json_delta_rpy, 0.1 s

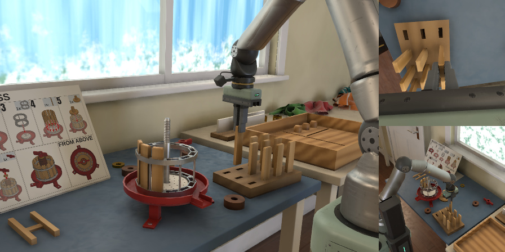R -125 -465 163, 0 0 -100, -9 -100 0, 9. Base. Camera 787 207 434, -70 -67 -23, -70 71 3

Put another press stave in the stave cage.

{"arm": {"position": {"x": 15.5, "y": -3.3, "z": 18.6}, "rotation": {"roll": 0.0, "pitch": -0.1, "yaw": 1.9}, "grip": 0.00}}
